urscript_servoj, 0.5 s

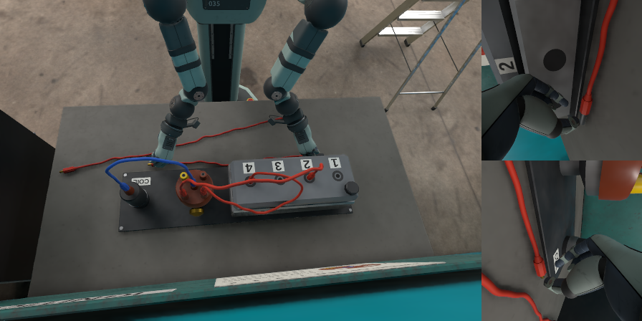R joints 116 -11 13 102 49 18 3, 536 -248 39, 1 -63 -78, 100 0 1, 11, tips 13 23 105, 13 56 105, 6 37 63, -8 34 56. L joints 113 0 22 101 59 25 -5, 537 266 42, 1 65 -76, -100 0 -1, 12, tips 13 -22 104, 13 -56 105, 5 -37 62, -8 -34 55. Torso joints 712. Base. Camera 869 -65 829, -37 10 -92, 9 99 7
servoj([2.0190, -0.1983, 0.2275, 1.7836, 0.8604, 0.3223, 0.0509]) # right
rq_move(220) # right
set_thumb([0.013, 0.023, 0.105]) # right
set_index([0.013, 0.056, 0.105]) # right
set_middle([0.006, 0.037, 0.063]) # right
set_ring([-0.008, 0.034, 0.056]) # right
servoj([1.9765, -0.0046, 0.3828, 1.7658, 1.0296, 0.4312, -0.0905]) # left
rq_move(218) # left
set_thumb([0.013, -0.022, 0.104]) # left
set_index([0.013, -0.056, 0.105]) # left
set_middle([0.005, -0.037, 0.062]) # left
set_ring([-0.008, -0.034, 0.055]) # left
set_torso([0.712])
set_base([0.000, 0.000, 0.0000])

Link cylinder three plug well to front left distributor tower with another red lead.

servoj([1.9431, -0.1869, 0.2327, 1.7468, 0.8770, 0.3717, 0.0436]) # right
set_thumb([0.012, 0.023, 0.105]) # right
set_index([0.013, 0.056, 0.106]) # right
servoj([1.8934, -0.0306, 0.3682, 1.7005, 1.0231, 0.4424, -0.0817]) # left
set_thumb([0.012, -0.022, 0.104]) # left
set_index([0.012, -0.056, 0.105]) # left
set_base([0.000, 0.000, 0.0003])
